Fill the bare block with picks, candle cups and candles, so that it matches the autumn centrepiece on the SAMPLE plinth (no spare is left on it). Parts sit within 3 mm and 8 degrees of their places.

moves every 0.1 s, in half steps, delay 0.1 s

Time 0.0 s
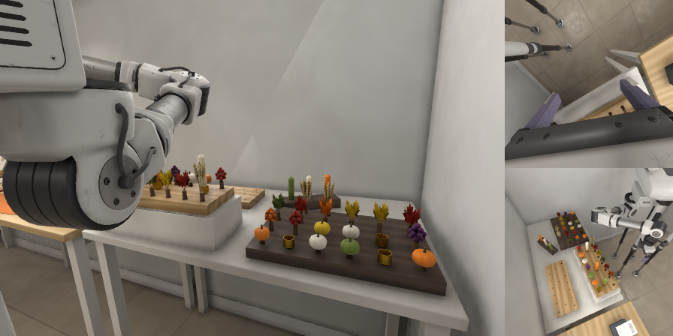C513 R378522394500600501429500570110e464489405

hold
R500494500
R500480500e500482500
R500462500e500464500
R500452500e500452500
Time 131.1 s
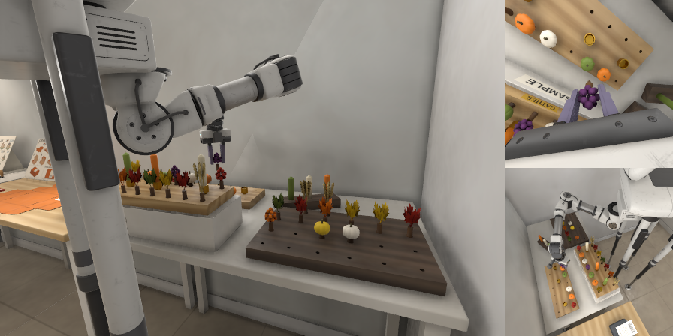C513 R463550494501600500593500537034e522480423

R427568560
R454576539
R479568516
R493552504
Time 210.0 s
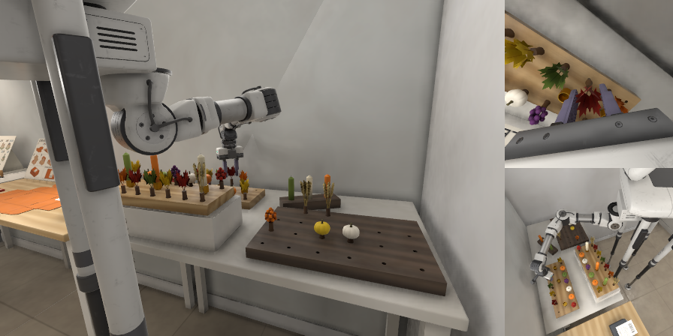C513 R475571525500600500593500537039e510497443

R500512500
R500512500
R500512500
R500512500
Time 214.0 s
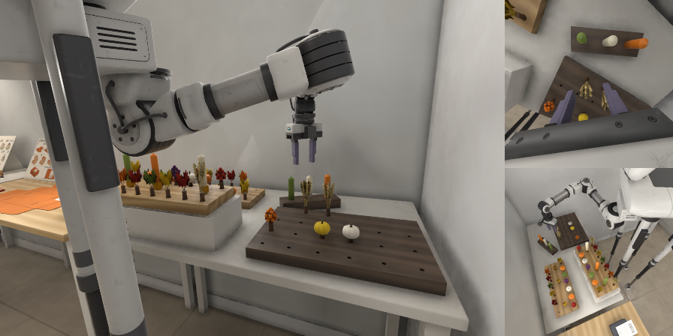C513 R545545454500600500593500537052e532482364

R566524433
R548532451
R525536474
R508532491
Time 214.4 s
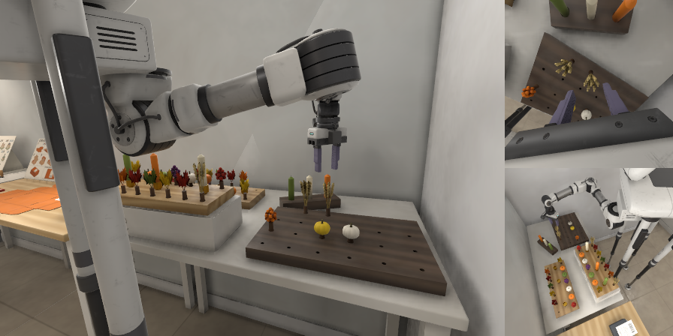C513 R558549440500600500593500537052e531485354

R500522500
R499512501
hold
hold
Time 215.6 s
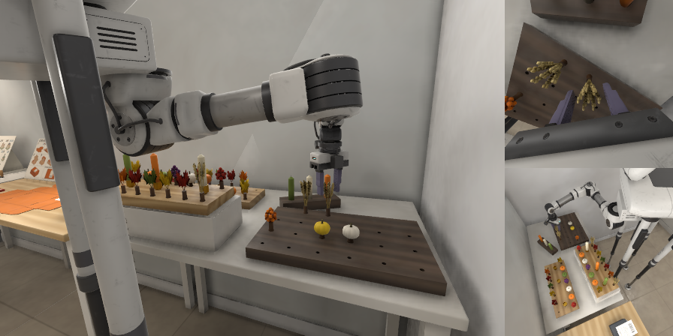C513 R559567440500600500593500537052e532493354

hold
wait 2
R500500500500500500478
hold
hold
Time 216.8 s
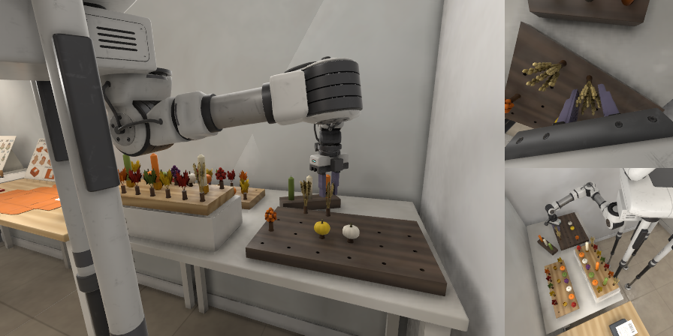C513 R559568440500600500593500537035e533495354

R500482500
R500478500
R501476501
R501472501
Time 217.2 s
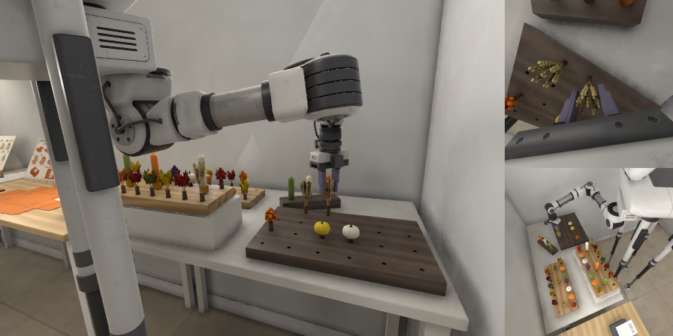C513 R559565440501600500593500537035e532493354

R501462499
R501446499
R500426500
R499410501
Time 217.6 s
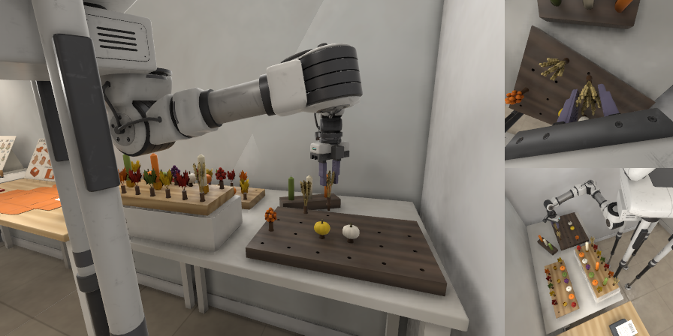C513 R559557440500600500593499537035e531489354

R489400514
R476400533
R455422560
R439452580
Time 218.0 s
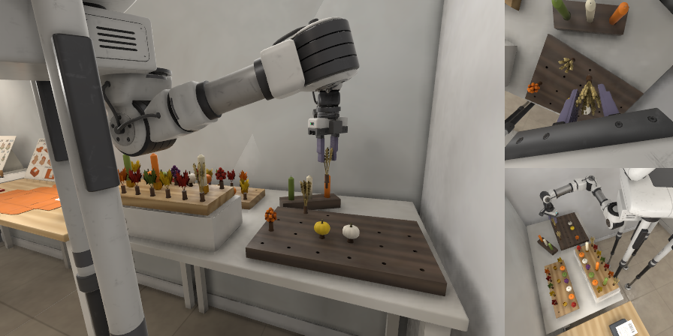C513 R558540442500600500593499537035e530480356

R429482593
R427498594
R426512596
R426520596
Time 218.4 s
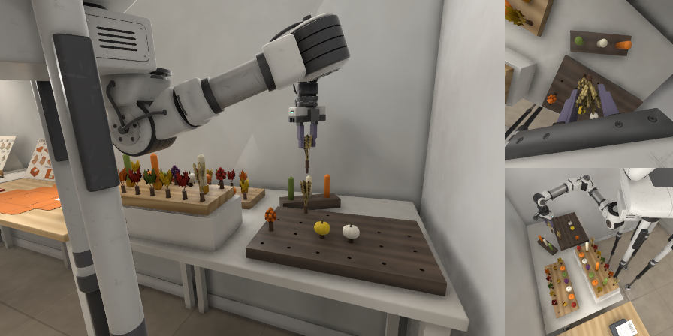C513 R545532458501600500593500537035e531475370

R426524596
R426524593
R426524593500500500500
R427526594
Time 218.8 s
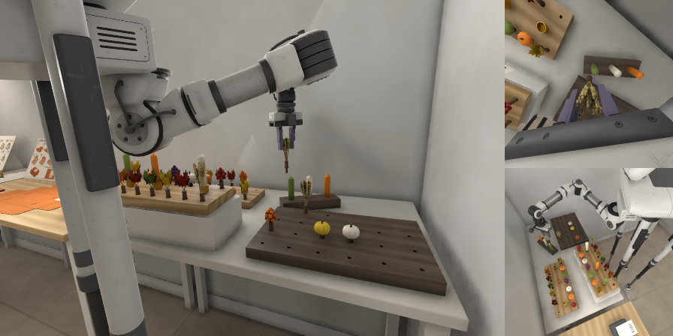C513 R529536479500600500593500537035e531476389

R427528594
R429532593
R429540590
R433548586
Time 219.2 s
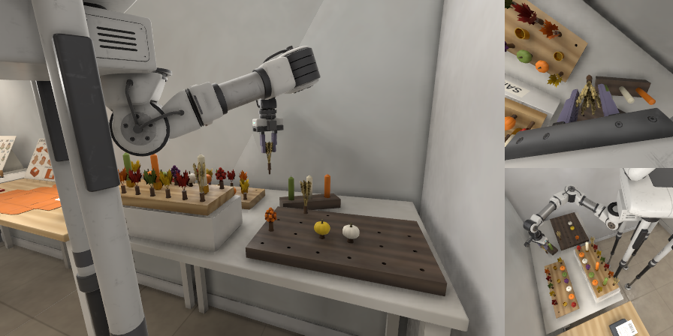C513 R514542498500600500593500537035e528480409

R446558567
R462562544
R482554521
R494540509
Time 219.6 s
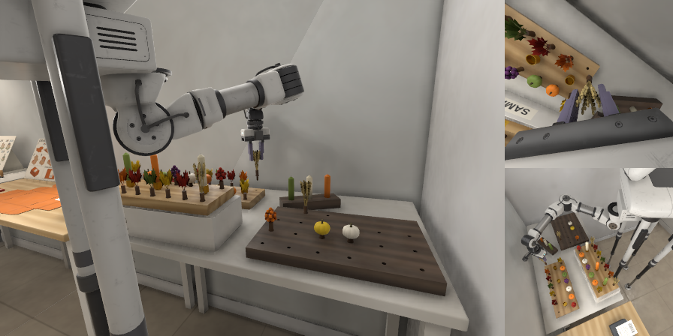C513 R503552512500600500593500537035e523486424

R500524500500500500500
R501514499
hold
R500502500
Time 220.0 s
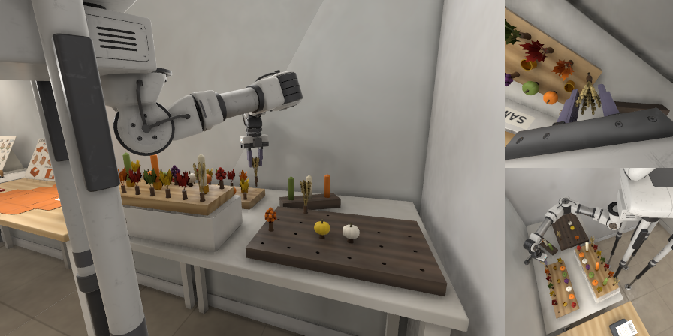C513 R502558513500600500593500537035e522489426

hold
hold
R500502500
R500506500
R500512500
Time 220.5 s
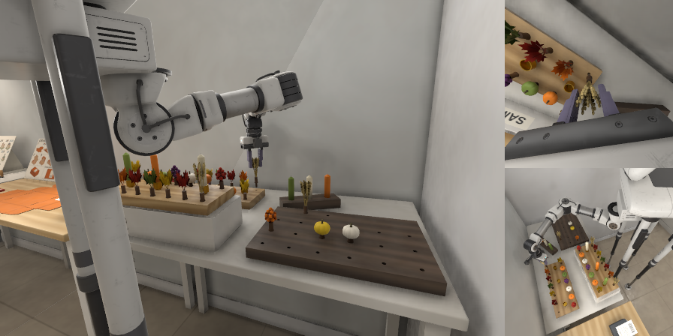C513 R502559513500600500593500537035e522489426

R499514499
R499512499
R500512500
R500512500
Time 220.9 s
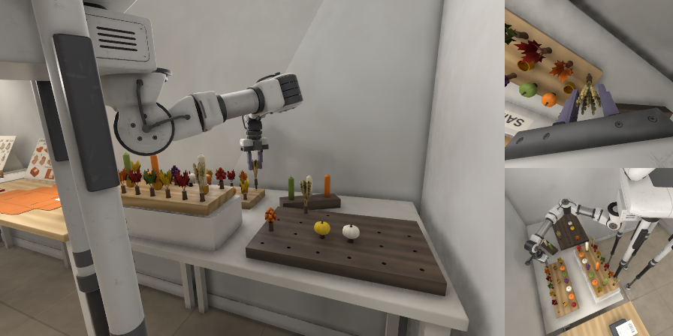C513 R502561513500600500593500537035e523490426

R500514500
R500512500
R500512500
R499512501
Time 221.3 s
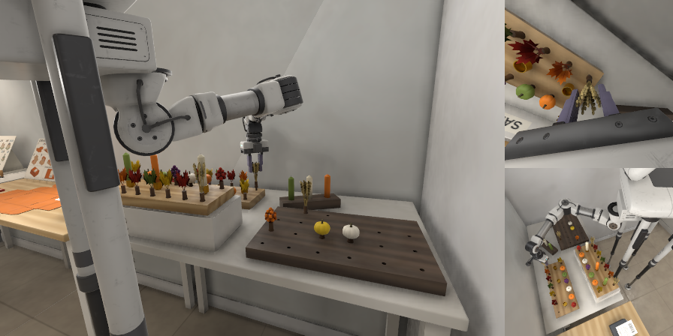C513 R502564513500600500593500537035e523492426

R499512501
R500512500
R500512500
R500512500
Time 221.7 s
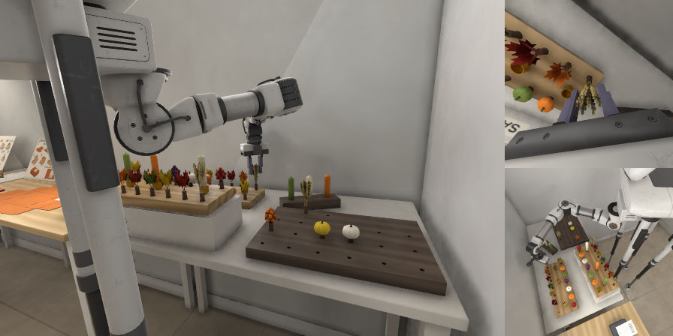C513 R502566513500600500593500537035e523493426

R500508500
hold
hold
R500502500500500500518
hold
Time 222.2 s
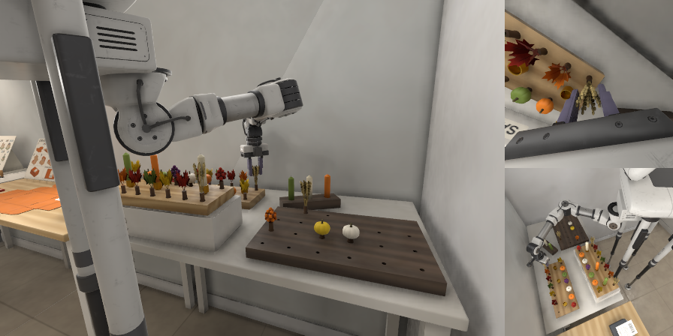C513 R502568513500600500593499537035e523494427

hold
R500502500
hold
hold
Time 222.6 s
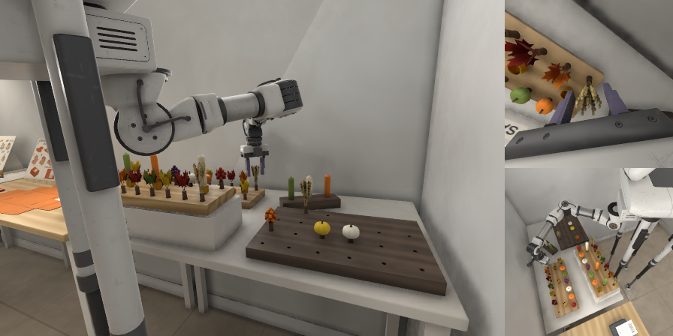C513 R502568513500600500593500537053e523494427

R500494500
R500482500
R504464493
R511450474
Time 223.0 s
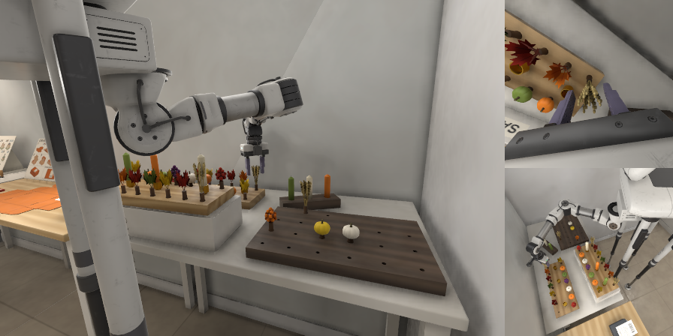C513 R502566513500600500593499537053e523493426

R524444450
R535450425
R541458406
R544468398
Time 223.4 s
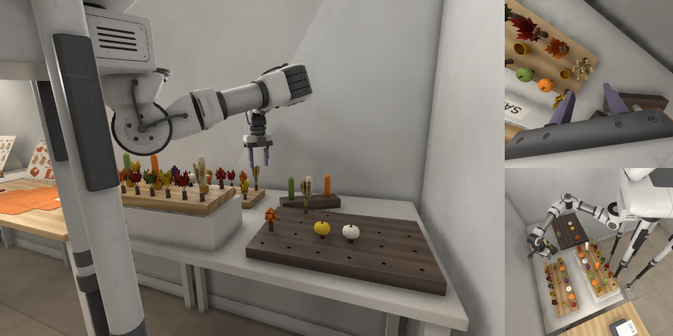C513 R506556504501600501593499537053e527486417

R546474396
R547480398
R550480398
R551480399
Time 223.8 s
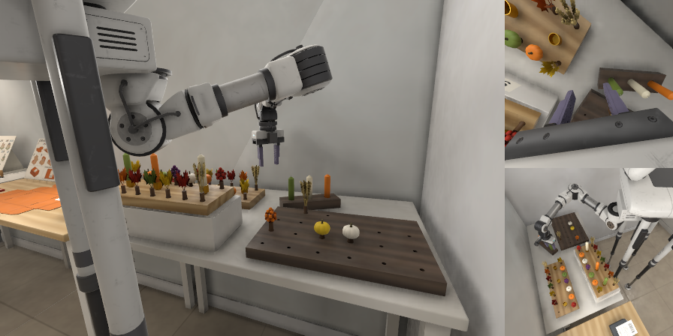C513 R516551481501600500593499537053e532481395

R556480400500500500500
R561480403
R568482407
R575486414
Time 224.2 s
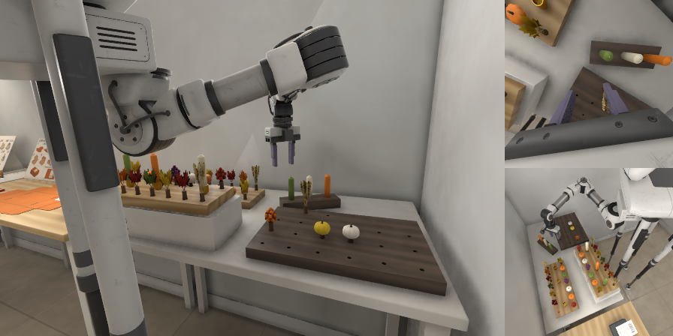C513 R528547461501600501593499537053e532478373

R574498427
R560520447
R539538466
R518540484500500500500
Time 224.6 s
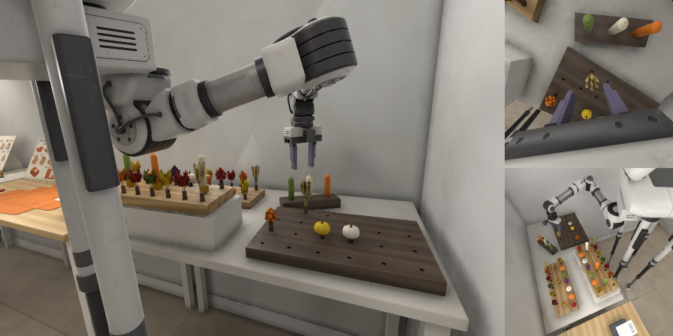C513 R541548447500600500593500537053e530480358

R504532496
R500520500
R500510500
hold
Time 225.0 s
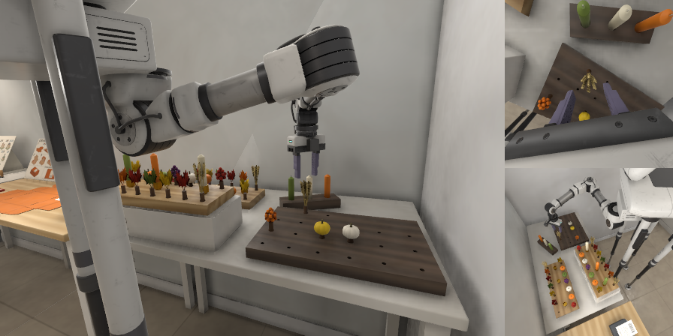C513 R543554446500600500593500537053e531483357

hold
R499520501
R500540503
R500556503
R501558501
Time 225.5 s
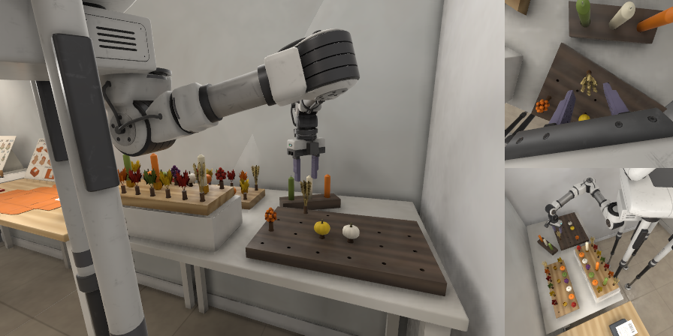C513 R543558446500600500593500537053e532485357

R500550500
R497534500
R499516499
R500506500
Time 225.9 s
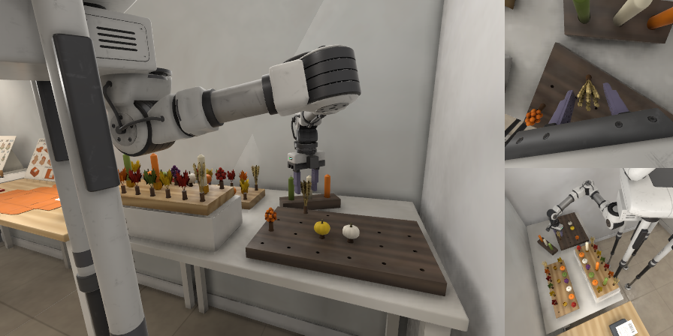C513 R543567446500600500593500537053e533490358

hold
hold
hold
R500500500500500500477
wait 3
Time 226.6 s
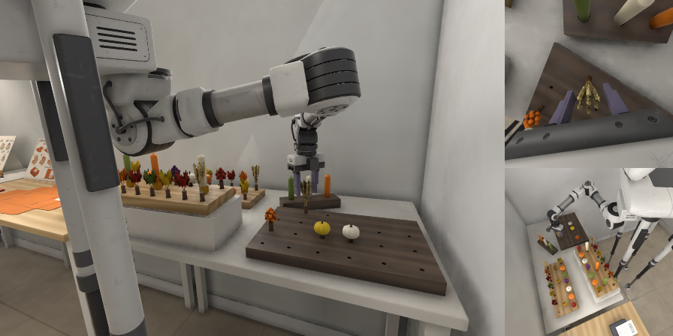C513 R543568446500600500593500537053e533490358

hold
hold
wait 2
R500496500
R500490500
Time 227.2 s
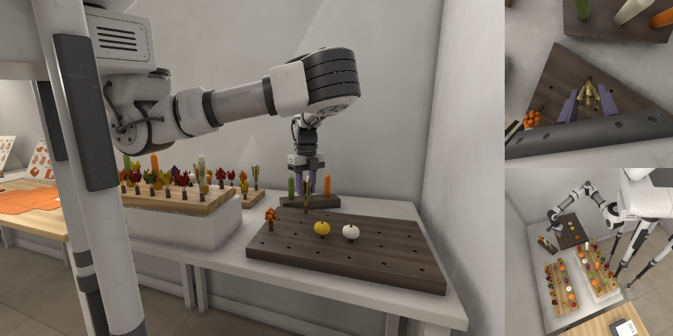C513 R543568446500600500593500537035e533490358

R500484500
R500480500
R500478500
R500476500
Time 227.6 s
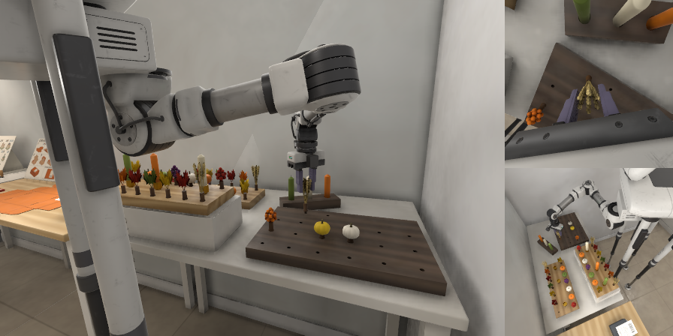C513 R543565447500600500593500537035e533489358

R499468501
R494458509
R485452527
R468454550
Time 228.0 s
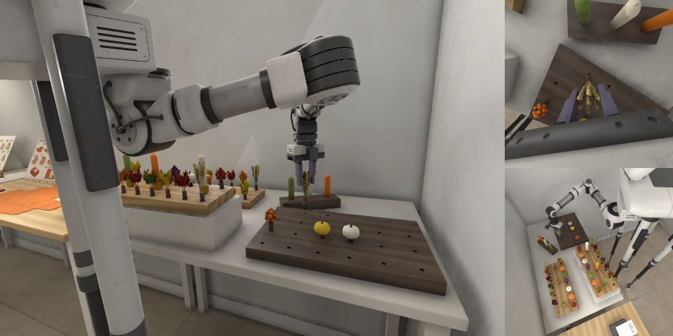C513 R543560447500600500593500537035e532486358

R454460573
R443468590
R437474595
R430480597
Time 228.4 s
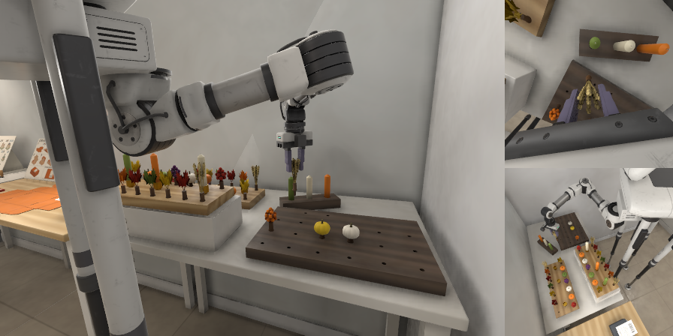C513 R534551460500600500593499537035e533481370

R427484594500500500500
R422484591
R417484584
R413482580
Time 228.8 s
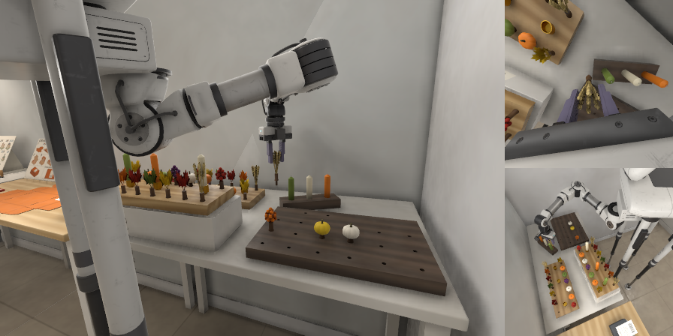C513 R519547480500600500593500537035e532479390

R410482577
R409482576
R406484573500500500500
R405484572
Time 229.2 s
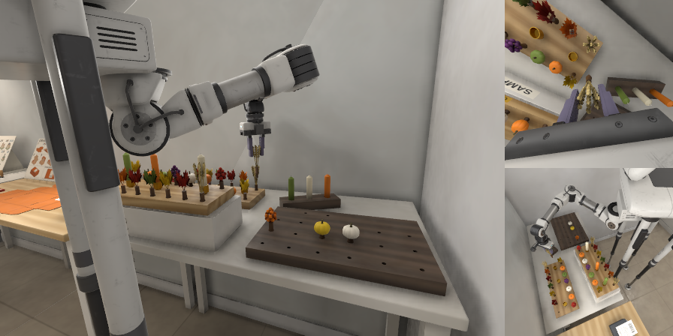C513 R501543496501600500593499537035e527478409

R403484570
R403484567
R402484566500500500500
R400482565
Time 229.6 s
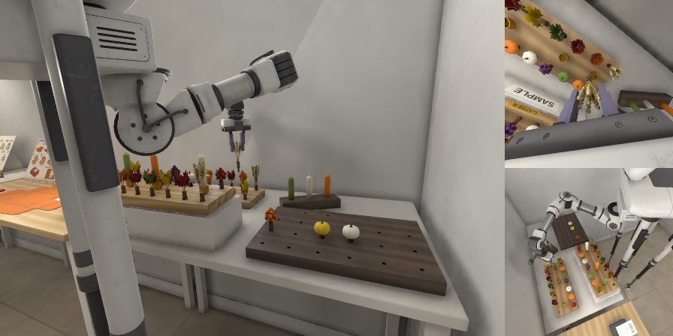C513 R482540510500600500593500537035e518477427

R399482566
R400484565
R399486563
R399486563
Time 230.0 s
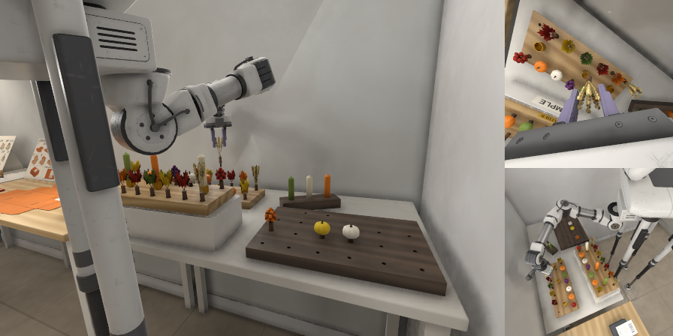C513 R461536523500600500593500537035e504477443

R399486563
R399492566
R400502565
R400518562500500497500
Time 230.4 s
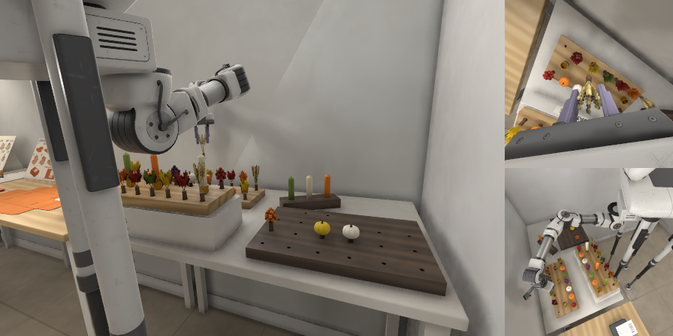C513 R441533536500600500593500537035e485479457

R409540556
R424570546
R451588533
R478590517
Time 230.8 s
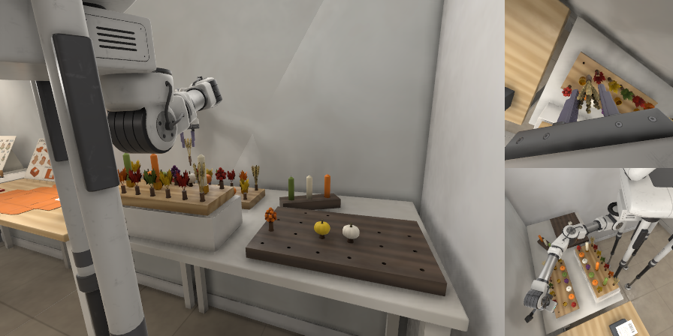C513 R422540547501600500593500537035e462487467

R494576506501500501500
R500556500
R501534499
R500518500
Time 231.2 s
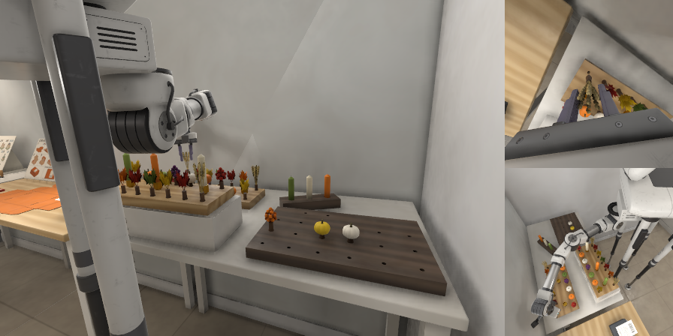C513 R419555550500600500593500537035e459495469

R500510500
hold
hold
hold
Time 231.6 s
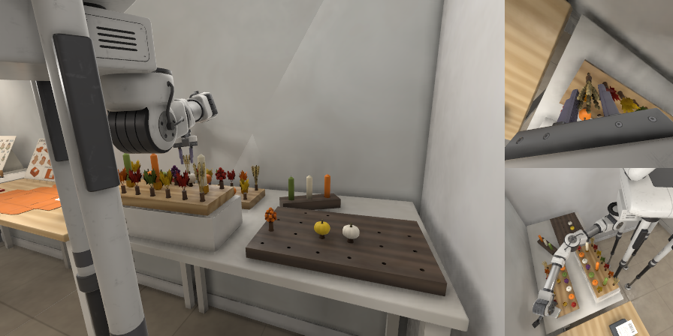C513 R419558550500600500593500537035e459497469

hold
R500504500
R500510500
R500514500
R500512500
R500512500
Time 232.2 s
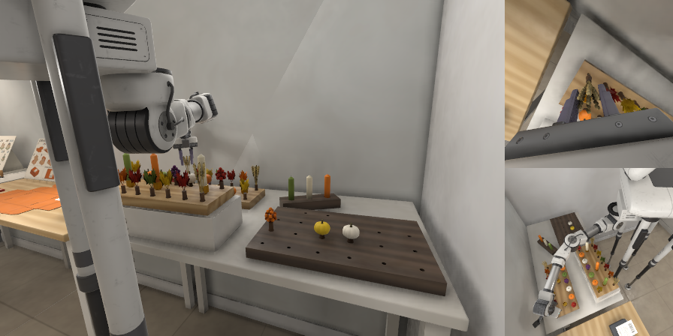C513 R419560550500600500593500537035e459497469

R500512500
R500512500
R500512500
R500512500
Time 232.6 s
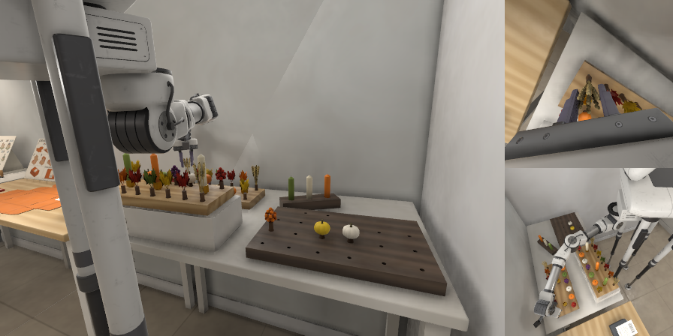C513 R419562550500600500593500537035e459499469

R500512500
R500512500
R500512500
R500512500
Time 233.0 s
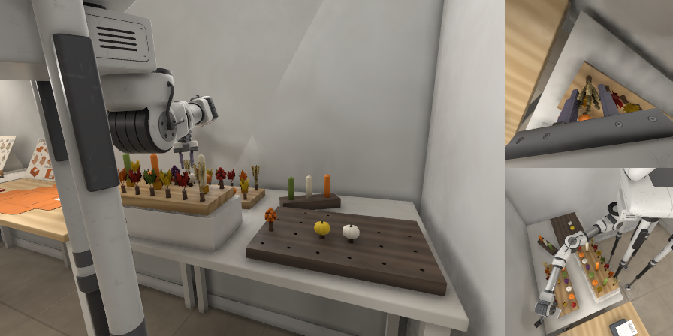C513 R419565550500600500593500537035e459500469

R500512500
R500512500
hold
hold
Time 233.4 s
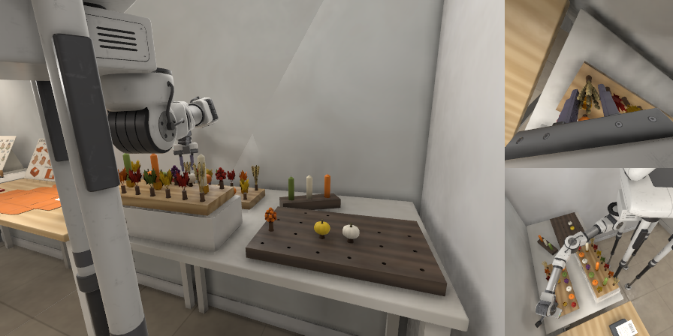C513 R419567550500600500593500537035e459501469

R500500500
hold
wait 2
R500500500500500500514
hold
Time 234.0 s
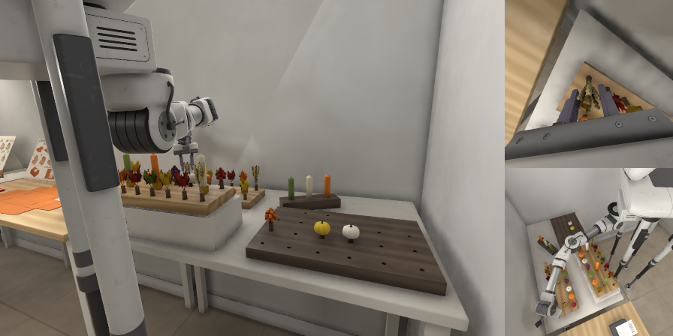C513 R419567550500600500593500537035e459501469

hold
hold
R500498500
R500486500
